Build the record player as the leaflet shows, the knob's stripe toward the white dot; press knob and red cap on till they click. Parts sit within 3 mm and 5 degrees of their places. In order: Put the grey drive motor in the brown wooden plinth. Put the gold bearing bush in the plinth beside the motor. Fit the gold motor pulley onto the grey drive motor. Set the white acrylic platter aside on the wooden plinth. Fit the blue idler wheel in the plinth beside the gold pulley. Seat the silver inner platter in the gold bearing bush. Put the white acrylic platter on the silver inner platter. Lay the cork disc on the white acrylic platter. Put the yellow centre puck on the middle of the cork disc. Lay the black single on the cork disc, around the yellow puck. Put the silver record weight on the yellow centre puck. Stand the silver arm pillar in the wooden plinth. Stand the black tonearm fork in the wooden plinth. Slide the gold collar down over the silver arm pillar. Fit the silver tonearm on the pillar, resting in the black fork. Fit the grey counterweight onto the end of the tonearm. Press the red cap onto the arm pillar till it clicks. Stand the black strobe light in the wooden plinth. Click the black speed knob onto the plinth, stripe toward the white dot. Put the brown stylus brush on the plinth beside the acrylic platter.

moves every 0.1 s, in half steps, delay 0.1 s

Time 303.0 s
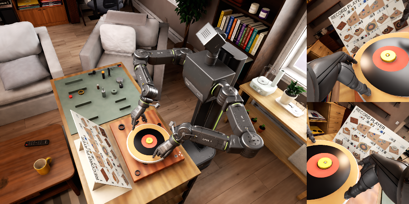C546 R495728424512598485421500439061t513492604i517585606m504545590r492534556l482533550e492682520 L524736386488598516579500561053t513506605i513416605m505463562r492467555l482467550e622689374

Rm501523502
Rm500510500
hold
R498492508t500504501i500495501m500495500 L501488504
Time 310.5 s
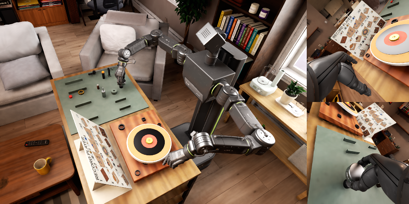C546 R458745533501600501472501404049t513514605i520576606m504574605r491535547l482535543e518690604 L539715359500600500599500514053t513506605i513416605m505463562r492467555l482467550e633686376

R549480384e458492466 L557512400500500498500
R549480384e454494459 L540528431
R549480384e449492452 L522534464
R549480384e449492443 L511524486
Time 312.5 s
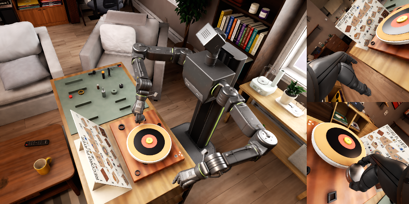C546 R496732438501600501473501404049t512513604i520575607m505574605r491536547l482535543e488681537 L548721342501600500599499514053t513506605i513416605m505463562r492467555l482467550e637687377

R548480388
R548480388498500500500e537492381
R548482390
R545484393
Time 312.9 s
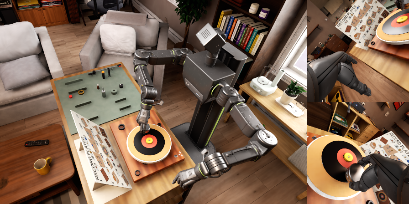C546 R504729420501600501473501404049t512513604i520575606m505574605r491536547l482535543e492680518 L548720342501600500599499514053t513506605i513416605m505463562r492467555l482467550e637687377

R537498410
R526518438
R514526466
R505520489
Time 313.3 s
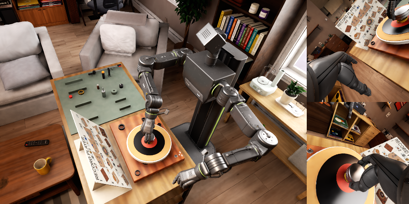C546 R509729406502600501473501404049t512513604i520575606m505574605r491536547l482535543e500681503 L548721342501600500599499514053t513506605i513416605m505463562r492467555l482467550e637687377

Rt504532490i498489500
hold
hold
hold
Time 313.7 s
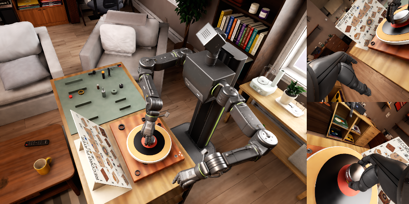C546 R510732404501600500473501404049t514513605i520575606m505574605r491536547l482535543e501683501 L548720342501600500599499514053t513506605i513416605m505463562r492467555l482467550e637687377

hold
hold
R499496506 L499496506
hold
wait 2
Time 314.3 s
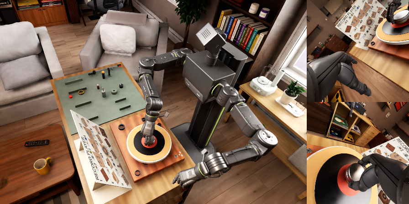C546 R510732404501600500472501404049t514513605i520576606m505574605r491536547l482535543e500683501 L548720343501600500599499514053t513506605i513416605m505463562r492467555l482467550e637687377

R501496504
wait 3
R501490504t501532490
R501488504
R499486506
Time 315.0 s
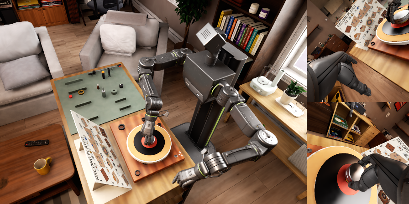C546 R510731405501600500472501404049t514513605i520576606m505574605r491536547l482535543e500683501 L548720343501600500599499514053t513506605i513416605m505463562r492467555l482467550e637687377

R497490505
R495494505
R495500505
R497506503
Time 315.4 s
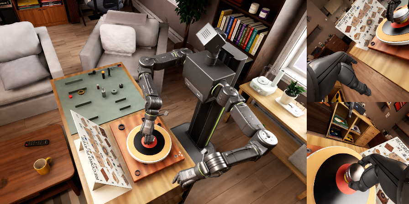C546 R509731405501600500473501404049t514513605i520576606m505574605r491536547l482535543e500682502 L548720343501600500599499514053t513506605i513416605m505463562r492467555l482467550e637687377

R499510504
R501512504
R501510504
hold
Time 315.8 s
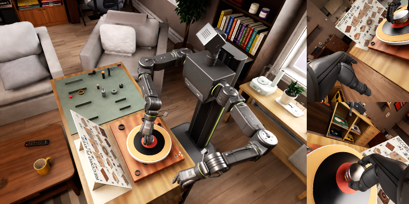C546 R508733405501600500473501404049t514513605i520576606m505574605r491536547l482535543e500683502 L548720343501600500599499514053t513506605i513416605m505463562r492467555l482467550e637687377

hold
R502500502
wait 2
R502498502500500500500
R503496505
R505494505
R508496508e500494502
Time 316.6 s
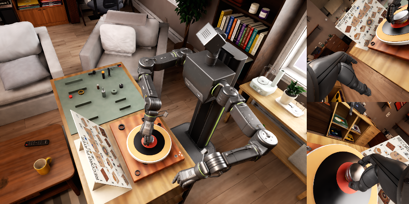C546 R509733405501600501473501404049t514514605i520576606m505574605r491536547l482535543e500684502 L548720343501600500599499514053t513506605i513416605m505463562r492467555l482467550e637687377

R510500509e500496502
R508504508e500500498
R505506505e500504498
R502510502e503504495
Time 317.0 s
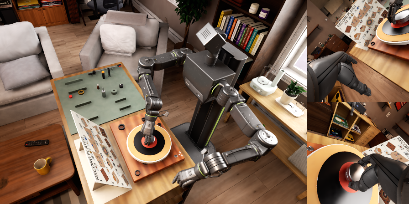C546 R510733406501600501473501404049t514514605i520576606m505574605r491536547l482535543e500683502 L548720343501600500599499514053t513506605i513416605m505463562r492467555l482467550e637687377

R502510502t500531490i499488500 Le496498501
hold
hold
hold
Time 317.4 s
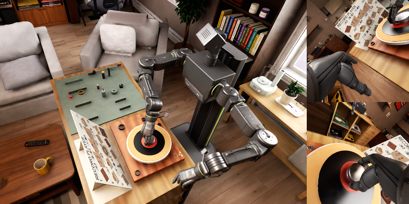C546 R510735406501600500472501404049t513513604i520575606m505574605r491536547l482535543e500683502 L548720343500600500599499514053t513506605i513416605m505463562r492467555l482467550e637687377

hold
R502496502
hold
Rt502532490i499489500
hold
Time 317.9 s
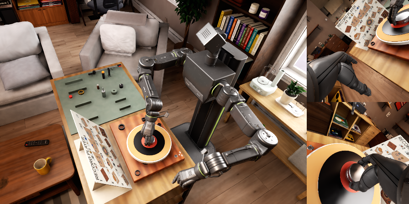C546 R510735406501600500472501404049t512513604i520575606m505574605r491536547l482535543e500683502 L548720343501600500599499514053t513506605i513416605m505463562r492467555l482467550e637686377

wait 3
Rt503532490
hold
Rt502518496i499494500m500488498
Rt500502500i500499500m500499500
Rt500499500i500501500m500501500
Rt500499500i500501500m500501500
Rt500499500i500502501m500502500
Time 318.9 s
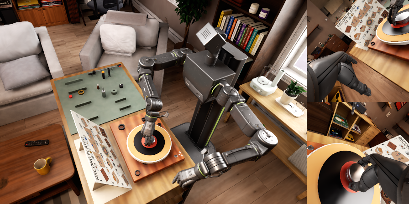C546 R510735406501600500472501404053t512511605i520577606m505576605r491536547l482535543e500683502 L548720343501600500599499514053t513506605i513416605m505463562r492467555l482467550e637686377

Rt500498500i500503501m500502500
Rt500491500i500507499m500507500r500500501l500500501
Rt500489500i500507498m500505500r500498505l500498504
Rt500492500i500506498m500502500r500499504l500499503
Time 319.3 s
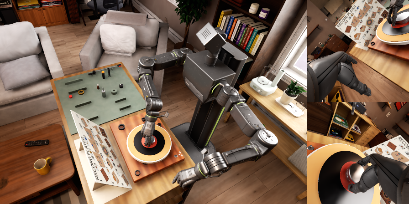C546 R510735406501600500473501404060t512508605i521582607m505579605r491536547l482535543e500683502 L548720343501600500599499514053t513506605i513416605m505463562r492467555l482467550e637686377

Rm500498500r500498504l501499505
Ri500504499m500496500r500499504
Ri500502499r500499504l501499503
Ri500500499r500500502
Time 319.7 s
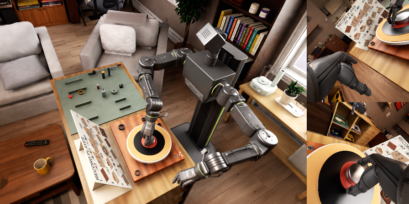C546 R510735406501600500472501404070t512500605i520585606m505579605r491534553l482533548e500683502 L548720343501600500599499514053t513506605i513416605m505463562r492467555l482467550e637686377

Ri500498500r500500501l500500501
Ri500497500r500500501
Ri500496500
R501490504i500496500
R499472504i500496500
R490456516
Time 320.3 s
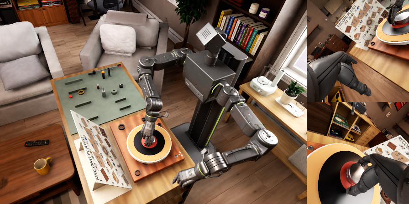C546 R510734406501600500472501404067t512500605i520580605m505578605r492533555l482533550e500683502 L548720343501600500599499514053t513506605i513416605m505463562r492467555l482467550e637686377

R470450540
R447458570t500504500m500495500
R428476592t500510500m500489500e458486593
R418492607t500511500m500488500
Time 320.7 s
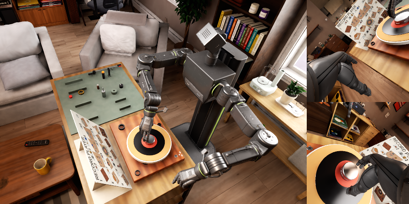C546 R506728410501600500472500404064t512501605i520578605m505577605r492533555l482533550e497680508 L548720343500600500599499514053t513506605i513416605m505463562r492467555l482467550e637686377

R416500610t500510500m500495500
R415504612t500503500m500496500
R415504612t500503500
R413506614t501505499i500496500m500496499e482514605
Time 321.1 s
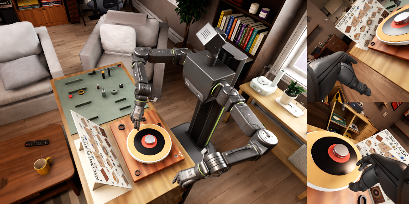C546 R494727425501600500472500404048t512512605i520578605m505567605r492533555l482533550e491679525 L548720343501600500599499514053t513506605i513416605m505463562r492467555l482467550e637687377

R413506614t500499500i500498500m500499500e489512602
R413506614t500501500i500494500e495512602
R413504614t500499500i500490500e501514597
R413504614t501510499i499496500m500496499r500500499e506510592
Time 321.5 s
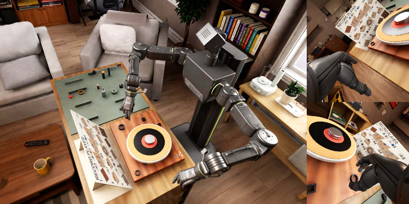C546 R478728445501600500473500404044t513513604i520575605m505564605r492533555l482533550e488682543 L548720343500600500599499514053t513506605i513416605m505463562r492467555l482467550e637686377

R413504614t500501500i500499500m500501500r500501500
R415504612t500498500i500496500m500501500
R415504612502500502500r500500501
R413504612
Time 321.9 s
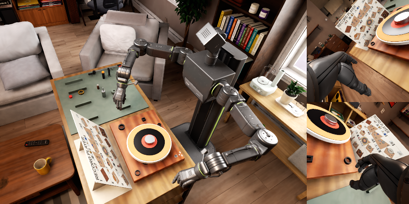C546 R464729463501600500473500404037t513516604i520568605m505564605r492534555l482533550e489684558 L548720343501600500599499514053t513506605i513416605m505463562r492467555l482467550e637686377

R413504612
R413506614
R413504614e515510540
R415506612e511508531
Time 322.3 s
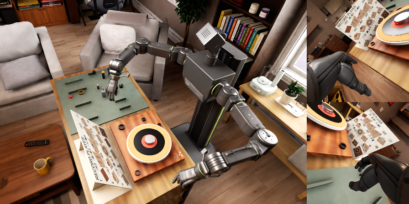C546 R450729481500600500473500404038t513514604i520565605m505564605r492534556l482533550e492687568 L548720343501600500599499514053t513506605i513416605m505463562r492467555l482467550e637686377

R415504612e509508523
R418506609e504510511
R421508603e502510502
R435518586e499510496
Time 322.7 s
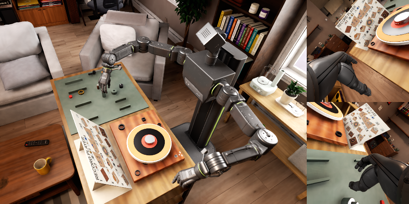C546 R436730499500600500473500404038t513514604i520565605m505564605r492534556l482533550e494688572 L548720343501600500599499514053t513506605i513416605m505463562r492467555l482467550e637686377

R456530560
R476534534
R491526514
hold
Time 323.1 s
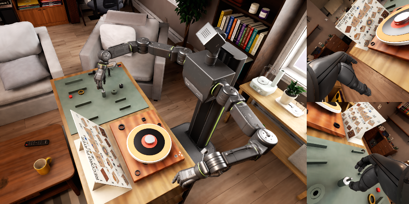C546 R427735510501600500473500404038t513514604i520565605m505564605r492534556l482533550e494690572 L548720343501600500599499514053t513506605i513416605m505463562r492467555l482467550e637686377

hold
hold
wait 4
R504500499
hold
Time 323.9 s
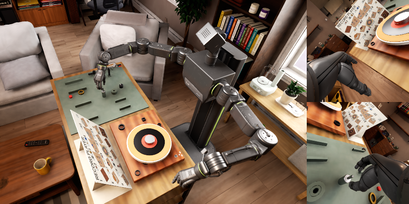C546 R426736510500600501473501404038t513514604i520565605m505564605r492534556l482533550e494691572 L548720343501600500599499514053t513506605i513416605m505463562r492467555l482467550e637686377

hold
hold
R502518502498500500500
R501536504
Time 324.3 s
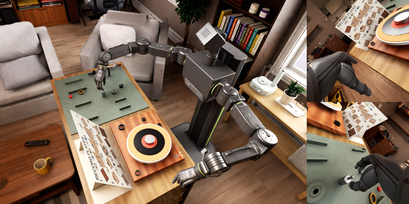C546 R427736510500600501473501404038t513514604i520565605m505564605r492534556l482533550e494691572 L548720343501600500599499514053t513506605i513416605m505463562r492467555l482467550e637686377

R501550504
R502550502
R502548500
R502544500500500502500
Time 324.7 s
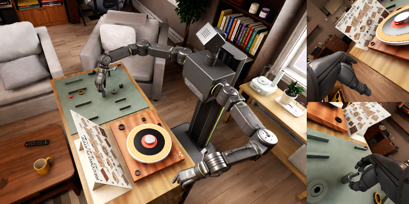C546 R427744510501600500473500404038t513514604i520565605m505564605r492534556l482533550e494694572 L548720343501600500599499514053t513506605i513416605m505463562r492467555l482467550e637686377

R502530500
hold
hold
Rt500503500i500497500m500497500
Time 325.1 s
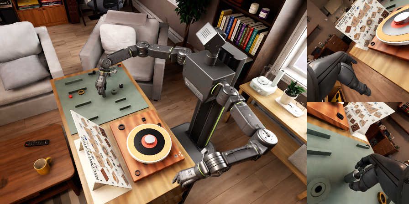C546 R427749510500600500473500404038t513514604i520565605m505564605r492534556l482533550e494697571 L548720343501600500599499514053t513506605i513416605m505463562r492467555l482467550e637686377

Rt500508500i500491500m500492500
Rt500512500i500488500m500488500
Rt500511500i500494500m500490500
Rt500503500i500494500m500495500
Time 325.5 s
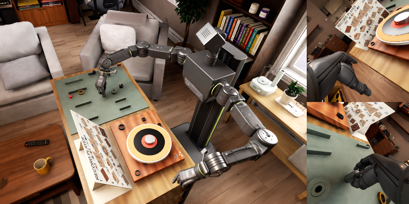C546 R427749510500600500473500404024t513521604i520557606m505557605r492534556l482533550e494697572 L548720343501600500599499514053t513506605i513416605m505463562r492467555l482467550e637686377

Rt500503499i499497499m500499499r500500499
Rt501509497i499495498m500496497r500500498l500500498
Rt501515495i499493497m500494496r500500497
Rl501500498
